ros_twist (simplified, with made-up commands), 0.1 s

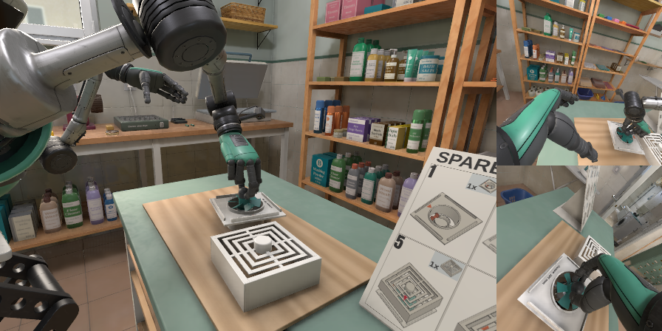R 481 -311 97, 0 0 -100, -34 -94 0, 21, tips 16 27 124, 24 59 125, 6 66 124, -10 43 56, -22 42 51. L 492 7 299, -2 -78 -63, -99 11 -11, 96, tips 15 12 123, 21 -106 124, 4 -106 125, -13 -107 122, -28 -104 102. Camera 18 -710 338, 73 62 -28, 65 -76 1

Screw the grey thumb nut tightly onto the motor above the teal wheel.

right_twist: {linear: {x: 0.007, y: 0.003, z: 0.001}, angular: {x: 0.02, y: -0.01, z: 1.99}}
right_gripper: {position: 0.035}
right_thumb: {thumb_x: -0.005, thumb_y: -0.014, thumb_z: 0.000}
right_index: {index_x: 0.000, index_y: 0.037, index_z: 0.000}
right_middle: {middle_x: 0.000, middle_y: 0.000, middle_z: 0.000}
right_ring: {ring_x: 0.001, ring_y: -0.012, ring_z: 0.031}
right_little: {little_x: 0.003, little_y: -0.010, little_z: 0.025}
left_twist: {linear: {x: 0.000, y: 0.000, z: 0.000}, angular: {x: 0.00, y: 0.00, z: 0.00}}
left_gripper: {position: 0.096}
left_thumb: {thumb_x: 0.000, thumb_y: 0.000, thumb_z: 0.000}
left_index: {index_x: 0.000, index_y: 0.000, index_z: 0.000}
left_middle: {middle_x: 0.000, middle_y: 0.000, middle_z: 0.000}
left_ring: {ring_x: 0.000, ring_y: 0.000, ring_z: 0.000}
left_little: {little_x: 0.000, little_y: 0.000, little_z: 0.000}
